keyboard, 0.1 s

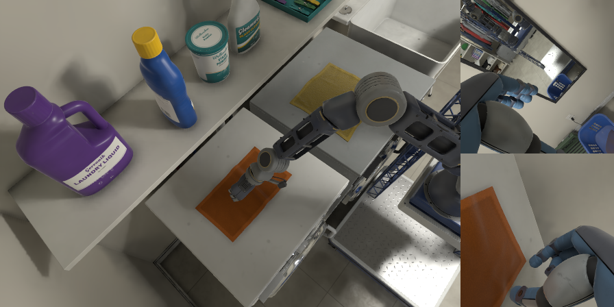R -73 965 334, -30 91 28, -68 0 -73, 17, tips 12 19 105, 13 59 105, 5 37 62, -8 34 55. L 511 311 86, 0 100 0, 68 0 73, 81, tips 13 10 103, 18 -89 104, 3 -89 105, -11 -90 102. Camera 1087, -9 89 45, 99 10 0

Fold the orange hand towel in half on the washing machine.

R> a9 f8 s5 k1 l1 x1
